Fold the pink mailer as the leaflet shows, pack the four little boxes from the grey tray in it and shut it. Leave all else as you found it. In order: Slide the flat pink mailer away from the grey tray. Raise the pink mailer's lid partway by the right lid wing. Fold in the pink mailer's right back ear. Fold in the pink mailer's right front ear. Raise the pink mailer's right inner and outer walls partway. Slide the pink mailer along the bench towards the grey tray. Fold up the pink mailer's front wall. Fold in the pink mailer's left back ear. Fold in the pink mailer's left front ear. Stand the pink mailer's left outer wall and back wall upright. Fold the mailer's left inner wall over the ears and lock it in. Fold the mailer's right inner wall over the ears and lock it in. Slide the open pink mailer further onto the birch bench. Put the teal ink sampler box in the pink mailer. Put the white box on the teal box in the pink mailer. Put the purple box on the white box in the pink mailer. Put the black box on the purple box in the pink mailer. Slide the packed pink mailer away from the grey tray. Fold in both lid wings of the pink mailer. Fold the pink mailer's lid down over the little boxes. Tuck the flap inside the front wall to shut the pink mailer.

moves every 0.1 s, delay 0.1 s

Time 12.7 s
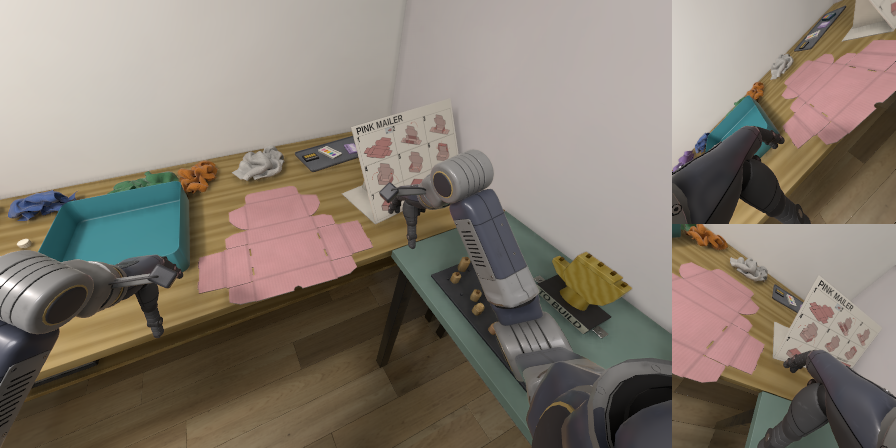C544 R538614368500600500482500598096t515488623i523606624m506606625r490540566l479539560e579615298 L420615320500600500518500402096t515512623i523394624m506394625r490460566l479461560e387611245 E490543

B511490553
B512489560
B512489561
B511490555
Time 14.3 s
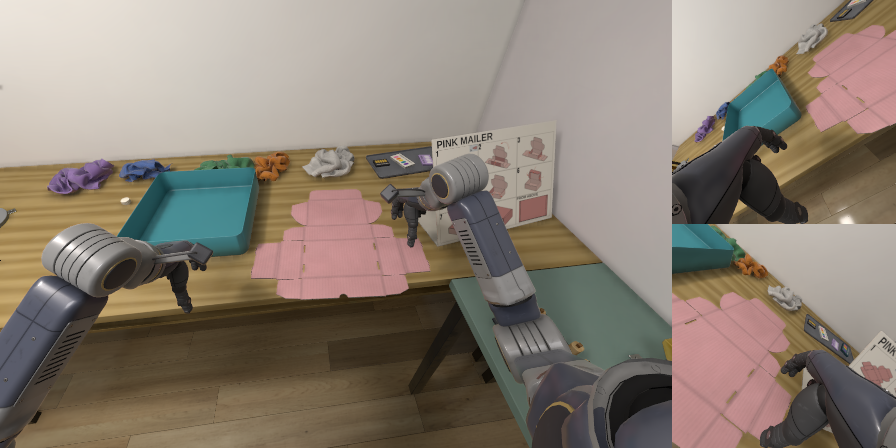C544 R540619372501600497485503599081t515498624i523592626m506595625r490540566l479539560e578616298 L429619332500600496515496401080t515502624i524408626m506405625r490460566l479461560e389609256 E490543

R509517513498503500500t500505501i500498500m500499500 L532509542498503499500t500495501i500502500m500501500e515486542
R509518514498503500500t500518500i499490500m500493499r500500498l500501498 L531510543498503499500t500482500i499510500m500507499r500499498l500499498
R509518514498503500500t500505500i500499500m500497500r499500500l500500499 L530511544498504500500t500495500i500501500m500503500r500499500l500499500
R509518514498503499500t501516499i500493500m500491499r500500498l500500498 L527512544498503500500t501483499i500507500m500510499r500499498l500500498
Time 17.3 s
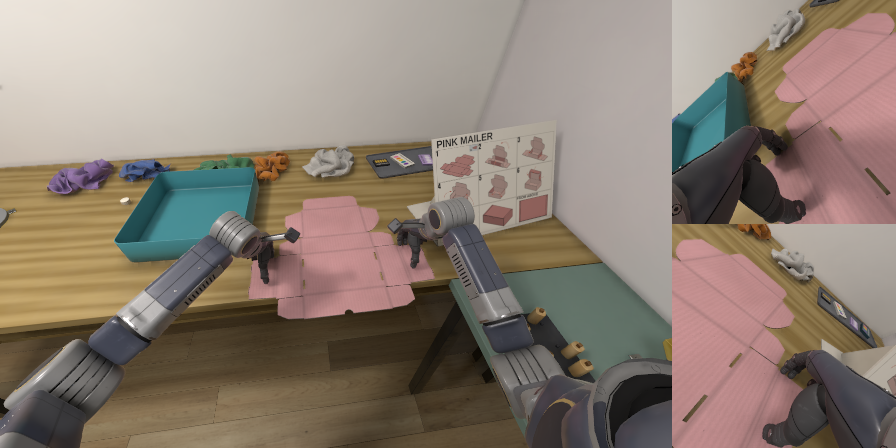C544 R549648376501600490487510599074t515503624i524591625m507592626r490540566l478539560e576625287 L452648363501600490513490401074t515498624i524409626m507409626r490460566l478461560e407609281 E490543

R474500487 L476500488e488504484
R475499491 L479500492e490502488
R477499494 L483500495
R480500495 L487500496
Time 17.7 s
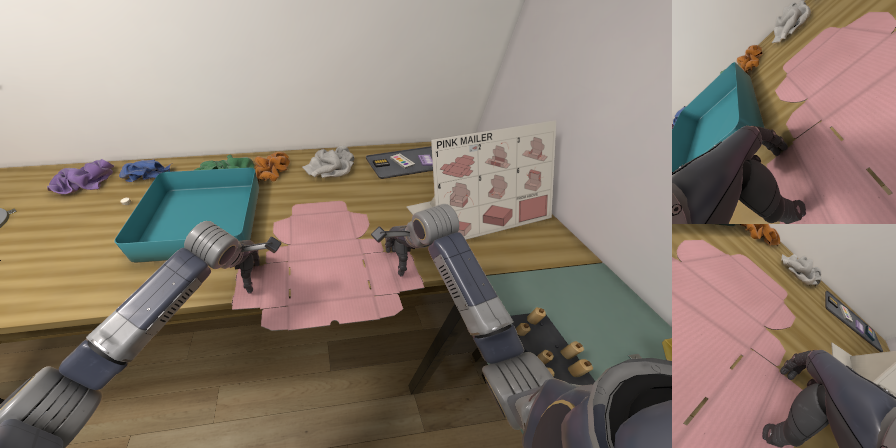C544 R540649371501599490487510599073t515503624i524591625m506591626r490540566l478539560e573627286 L444649358501599490513490401073t515498624i524409626m506409626r490460566l478461560e402611273 E490543

R488500497 L493500497
hold
R500500499
hold
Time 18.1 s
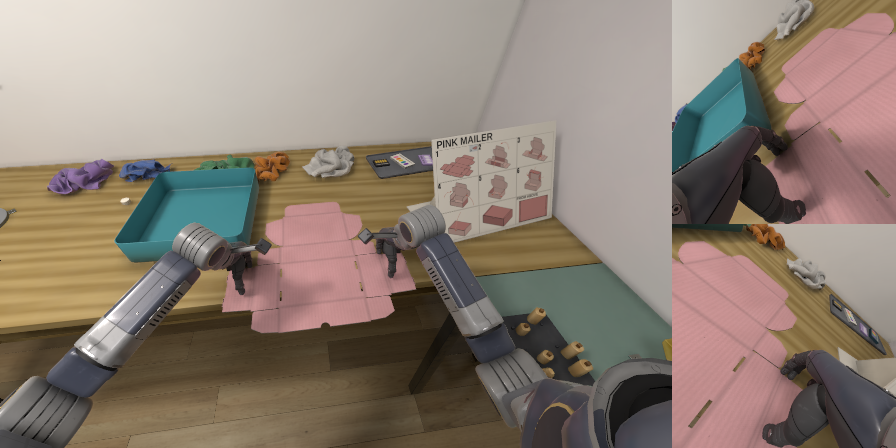C544 R533649369501599490487510599073t515503624i523591625m506591626r490540566l478539560e571627287 L439649357501599490513489401073t515498624i523409626m506409626r490460566l478461560e400612271 E490543

Lm501501499
hold
L500499499
R500500498
Lm500499501
Ri501500500
hold
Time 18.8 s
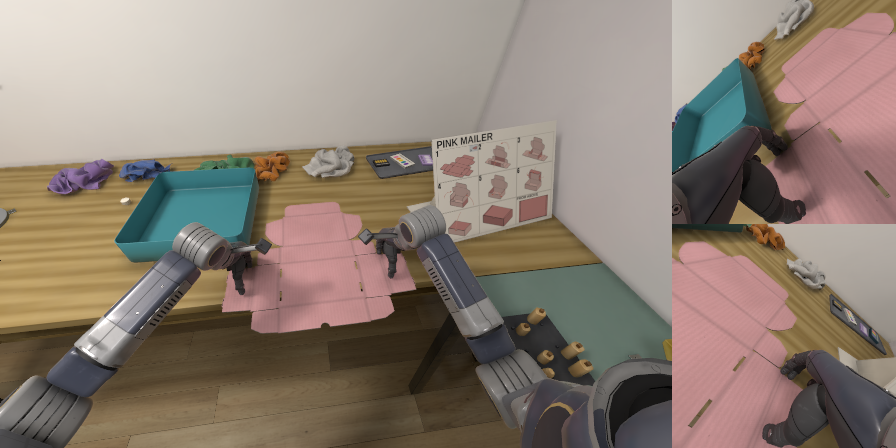C544 R533649369501599490487510599073t515503624i524591625m507591626r490540566l478539560e571627286 L439649357501599489513489401073t515498624i523409626m507409626r490460566l478461560e400611271 E490543

hold
R499492501t500506500i500495500m500495499 L500491501t500490501i500508500m499508500
R499485503m500495500 L500484501t500486501i500511500m499512500
R500483506500501501500t500506500i500495500m500495500 L503487500t500488500i500511500m500512500
R500486508499502502500t500505500i500495500m500495500 L509493497501501500500t500498500i500501500m500502500
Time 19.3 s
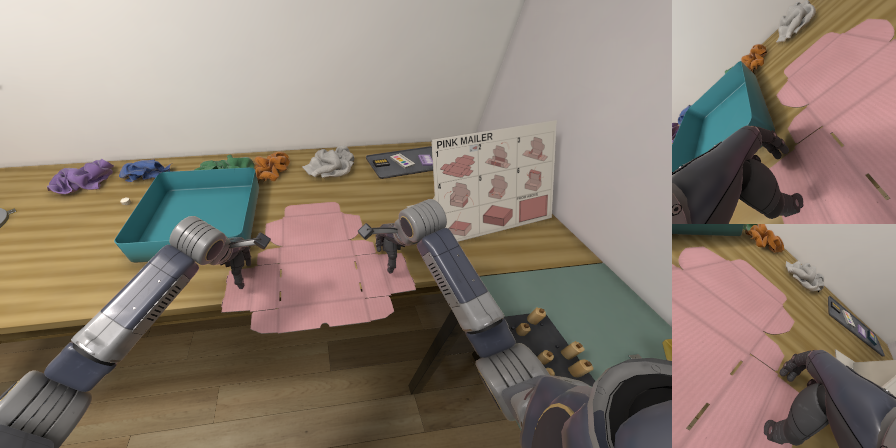C544 R533645370501599490487510599064t515508624i524586625m507586625r490540566l478539560e572626289 L440645357501599489513489401054t515487625i523418626m506418626r490460566l478461560e400610272 E490543

R500488511497504504500t500511500i499494500m500495499r500500499l501500499 L520497491501503500500t501485497i500508499m500508498r500500498l501499498
R500490514495507507500t500502500i500497500m500498500r500501500l501500500 L531500486501504500500t500501500i500501500m500502500r499500500l501500500
R501491516493509509500t500511499i500494500m500494499r500500499l500500499 L539501484502505500500t501485497i499510499m500510498r500500499l500500499e509504505
R501492517492511510500t500496500i500501500m500500501r500500501l500500501 L543501483502506500500t499504500i500500501m500499500r500500501l500500501e510503507
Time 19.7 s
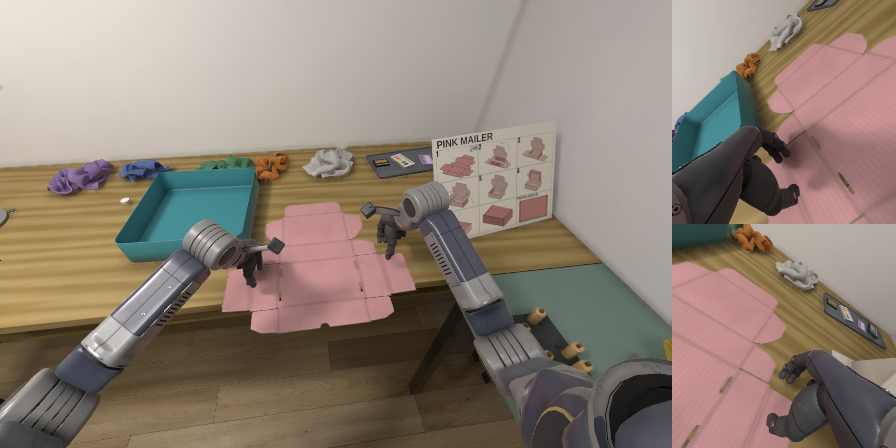C544 R532640376492598484494515599052t515515624i524581625m506582625r490540566l479539559e572621295 L450644353501600491508491401041t516480624i523424625m506424625r490460565l479461559e402611273 E490543

R500493516492512511500m500501500 L542500483502506500500t499504500i500499500e512504508
R500494516493511512500 L540500484502505500500m500496501e514504508
R501494515493511512500 L536500486502504500500t500503501e513503508
R500495514492511511500 L531501487502504500500e512502508
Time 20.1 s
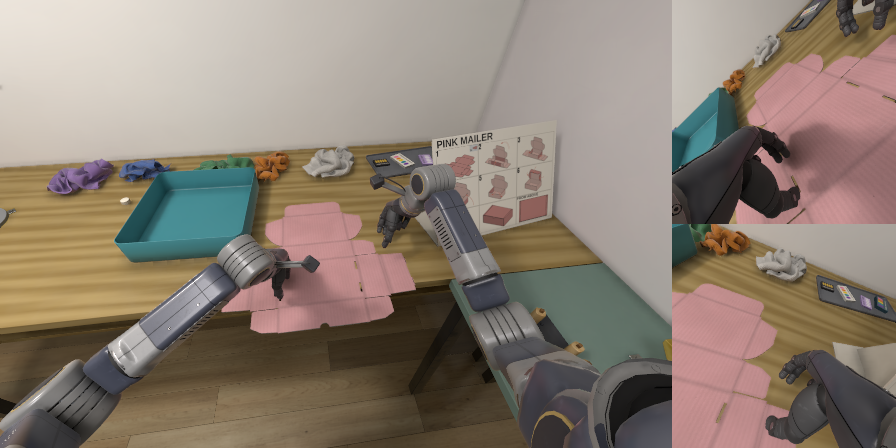C544 R532638382475594476505526596054t515512624i523582625m507581625r490540567l479539560e570616303 L466644348500600494501494400042t515482624i523424625m506424625r490460566l479461559e407613276 E490543

R500497513492511511500 L524501490
R499498513493511511500 L518501494501502500500
R499498512493511512500 L513503497502501500500
R499499510492511512500 L510506499
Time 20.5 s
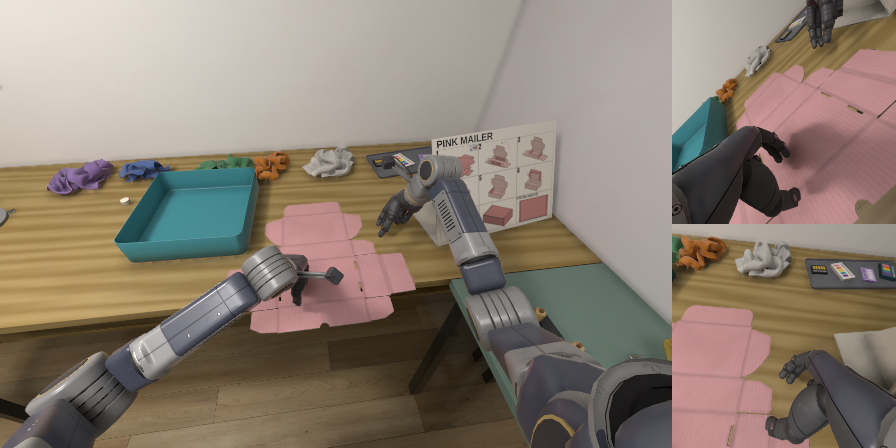C544 R531636389452583471516541590055t515512624i523582625m507581625r490540567l479539560e568611308 L478645344499600497496497400044t515482625i523424625m506424625r490460566l479461559e411614279 E490543

R499500508492510511500 L508507499502500499500
R499501508492510511500 L505507500
R498501507492511512500 L503506499502500500500
R498501506492511512500 L501504499503500500500
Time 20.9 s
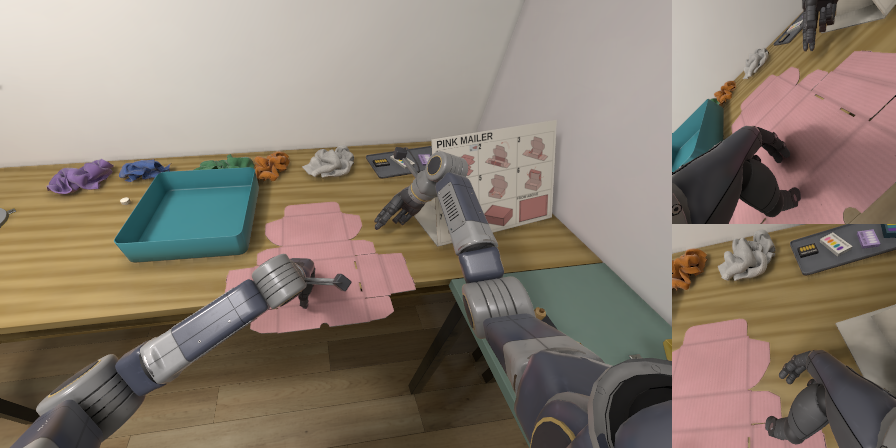C544 R530636393436571470521554582055t515512624i523582625m507581625r490540567l479539560e566608311 L481648344500600499496499400044t515482625i523424625m506424625r490460566l479461559e413615279 E490543

R499501505492511511500 L500502498506500500500
R498501504492511511500 L500501497509500501500
R498502504492512511500 L500502495511500502500
R498502504492512511500 L500502495513500502500e496508485
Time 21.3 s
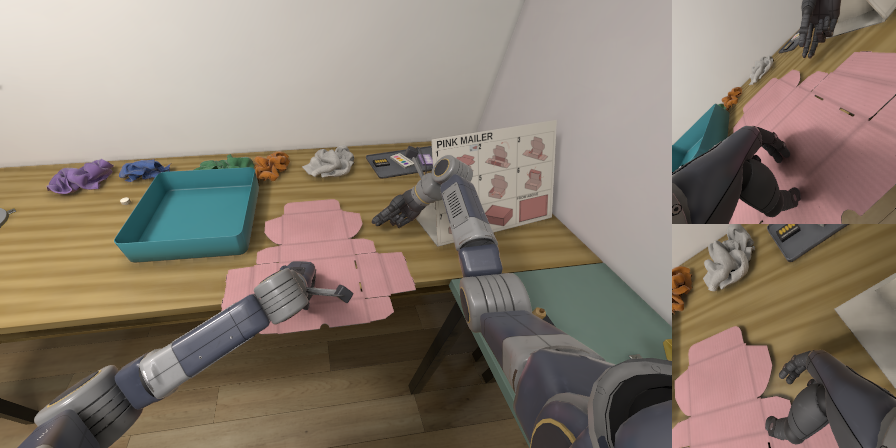C544 R528636396420554474523567570055t515512624i523582625m507581625r490540567l479539560e565606312 L481649344499600507496507400044t515482624i523424625m506424625r490460566l479461559e413618276 E490543

R497503504493511510500 L500502495515500502500e495509483
R495503503493510509500 L500502495515500502500e496510482
R494503502494508508500 L500502496512500501500t500501500e498508486
R494502502496506506500 L500501497507500501500
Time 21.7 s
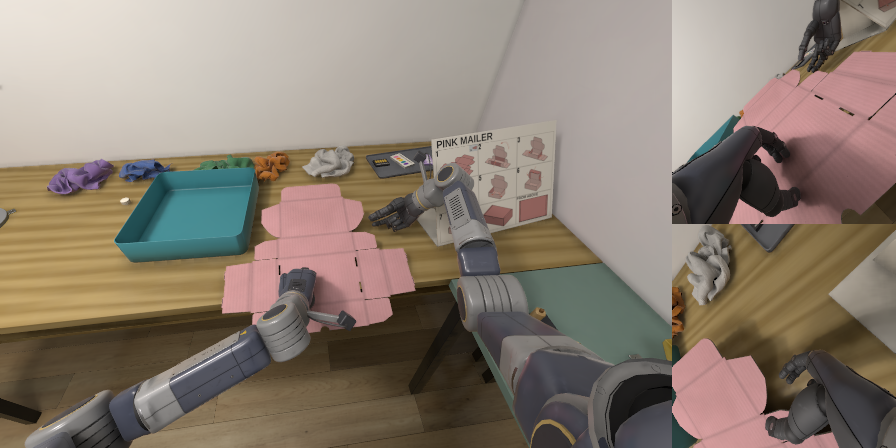C544 R526637399408536484522580556055t515512624i523582625m507581625r490540567l479539560e563607313 L481650343496595530495530405043t515482624i523424625m506424625r490460566l479461559e412622269 E490543

R493505500
R493507499 L500500499501500500500
R495505498500500500500
hold
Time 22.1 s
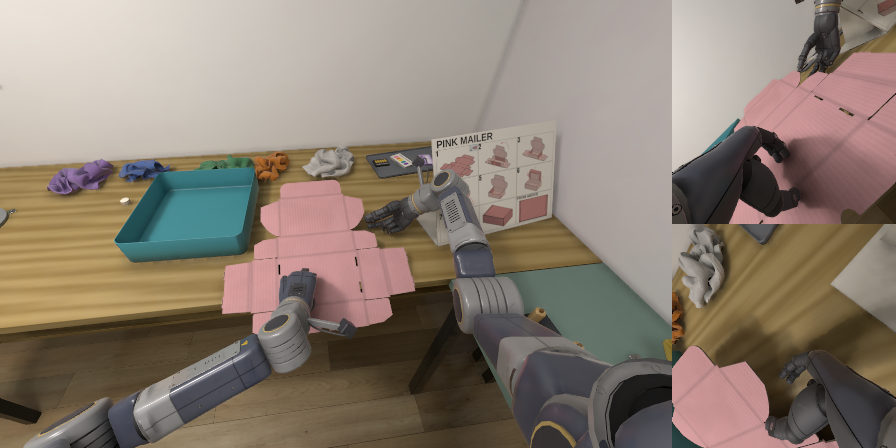C544 R524639399406532487521582554055t515512624i523582625m507581625r490540567l479539560e562608312 L481650343495594534495534406043t515482624i523424625m506424625r490460566l479461559e411623267 E490543

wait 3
R500499499
hold
R500498499
Lt501502500
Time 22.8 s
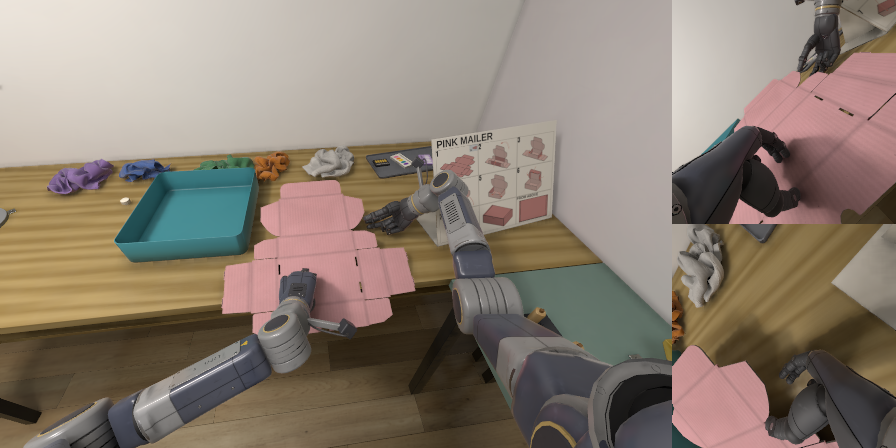C544 R523639399406532487521582553055t515512624i523582625m507581625r490540567l479539560e562608312 L481650343496594534495534406043t515482624i523424625m506424625r490460566l479461559e411623267 E490543

hold
hold
hold
R487499497 Lt500501500
R474499496
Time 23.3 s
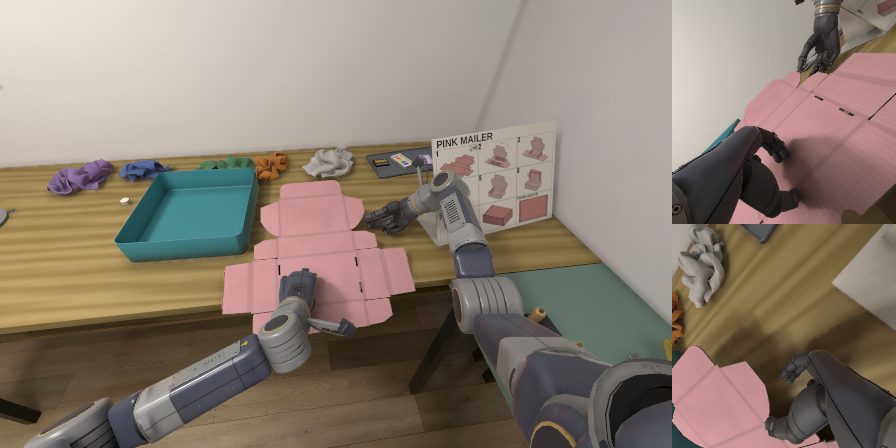C544 R524639399406532487521582553055t515512624i523582625m507581625r490540567l479539560e562608312 L481650343496594534495534406044t515483624i523424625m506424625r490460566l479461559e411623267 E490543

R469499495
R472499495 L499500500499500500500
R481499495 L499498502495500499500t500500501
R491500495 L498496504490500498500t500500501
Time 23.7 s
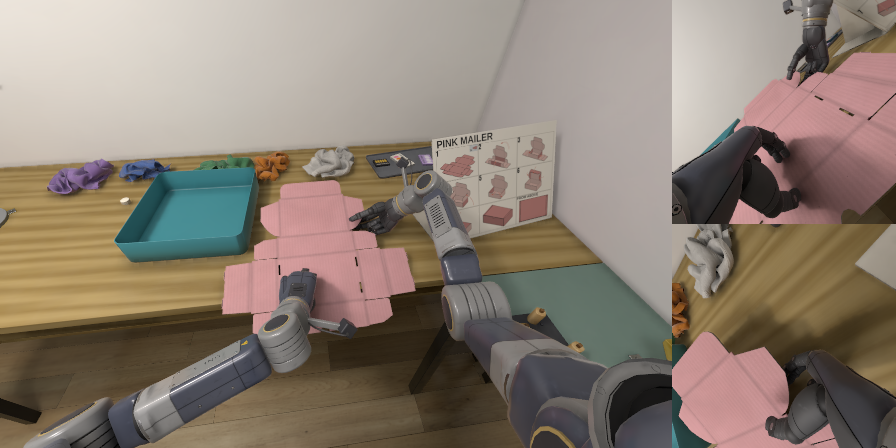C544 R512639398406532487521582554055t515512624i523582625m507582625r490540567l479539560e557611311 L482650343496594533495533406044t515483624i523424625m506424625r490460566l479461559e412623267 E490543

R498499496e503501499 L498494505486500498500t500499500
R500499497501500501500 L499493506484500497500
R501498497501500502500 L500494506485500498500
R501497496502499503500 L499497506487500499500
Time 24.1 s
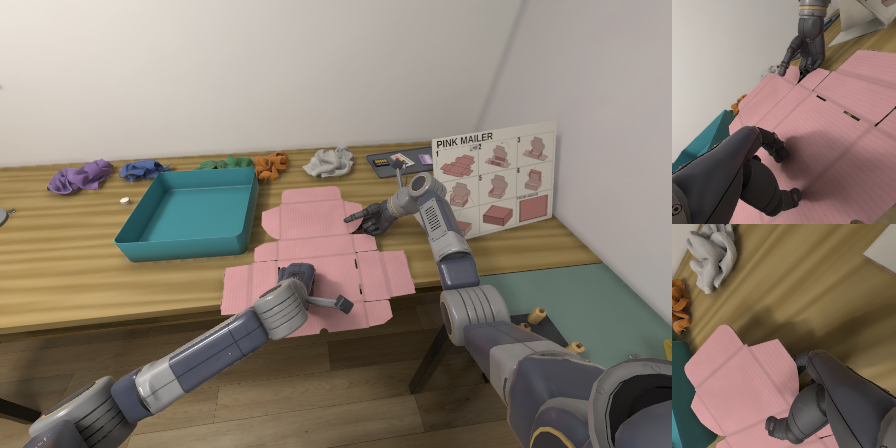C544 R510639397406532487521582554055t515512624i523582625m507582625r490540567l479539560e557612310 L481648344498598517496517402044t515483625i523424625m506424625r490460566l479461559e413619274 E490543

R501496496502499504500 L499501505491500499500
R502496496503499504500 L500505503494500500500
R502495496504499504500 L500511501496500500500
R502495495504499504500 L499516500497500500500e501501500
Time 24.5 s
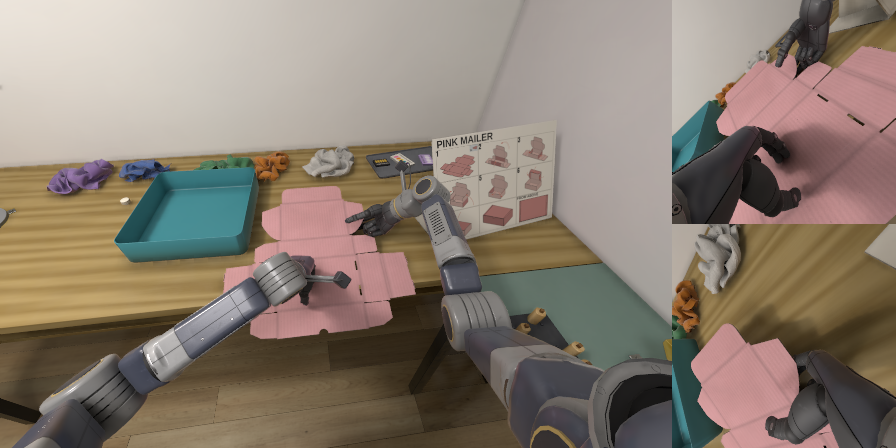C544 R510638395405527487516581557055t515512624i523582625m507582625r490540567l479539560e558614308 L481648346500600499496499400043t515483625i523425625m506425625r490460566l479461559e414615280 E490543

R503493494505499504500 L499516499i501498501e500501499
R503491493507498505500i501497500 L499515498m501497502
R503490492509498505500 Li501496502m501496502
R503489492509498504500i500496500m500499500 Lt499499500m501495502
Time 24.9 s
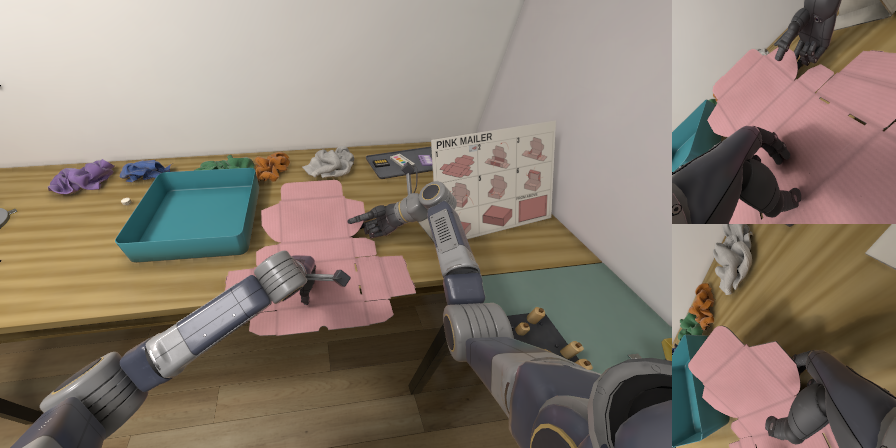C544 R511636394404523487510578562057t515512624i523584625m507583625r490540567l479539560e558618305 L481649348501600499496499400041t515483625i523427624m506427624r490460566l479461559e414615280 E490543

R502492495505499503500 Li501494502m500494502
Ri500496500 Lm500493502
Ri500496500m500498500 Lt499498500i501493501
Ri500496500 Li502492501m500493502
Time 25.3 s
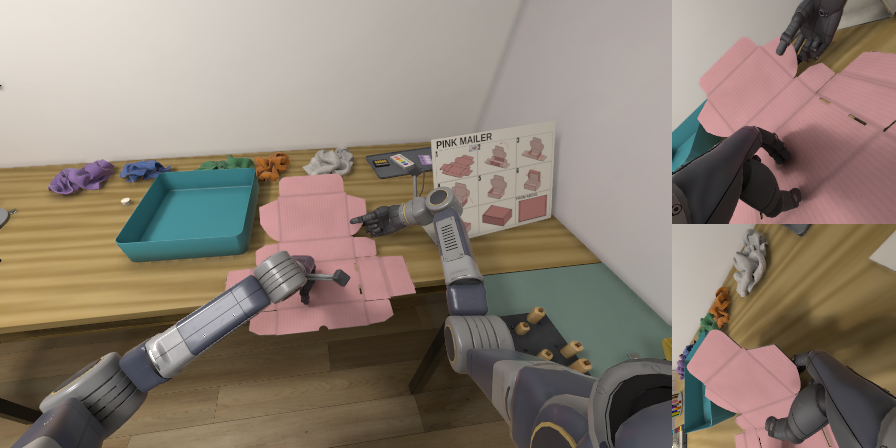C543 R512632391403519487504572569057t515511624i524583625m506583625r490540567l479539560e559620302 L481649348501600500496500400042t516483625i523427625m506426625r490460566l479461559e414615281 E490543

R500498498502500500500i500496500 Lm500493502
R502493486508500502500i500496500m500498500 Li502491501m500492502
R505488474515499504500
R505488471518498503500 Lt498498500i502490502
